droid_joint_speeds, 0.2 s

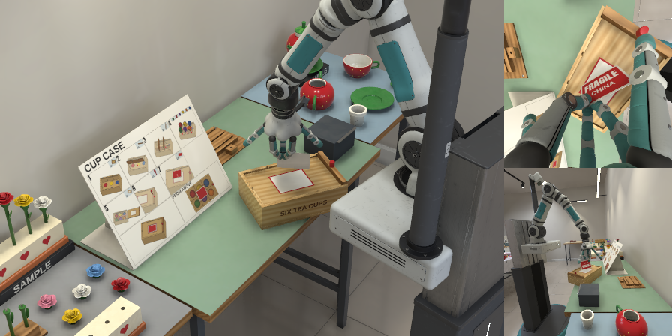R joints -2 24 123 -17 27 -116, 522 -17 158, 12 -13 -98, -67 72 -18, 0, tips 0 -5 146, 100 -33 140, 6 6 147, -6 6 147, -100 -32 140. Torso joints 753. Base. Camera -714 1315 1435, 58 -57 -59, -70 -71 -1

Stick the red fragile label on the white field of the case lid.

[-0.02, 0.02, 0.10, 0.22, -0.29, -1.43, 0.96, 0.000, 0.000, 0.000, 0.000, 0.000, 0.000, 0.000, 0.000, 0.000, 0.000, 0.000, 0.000, 0.000, 0.000, 0.000, 0.000, 0.000, 0.000, 0.00]
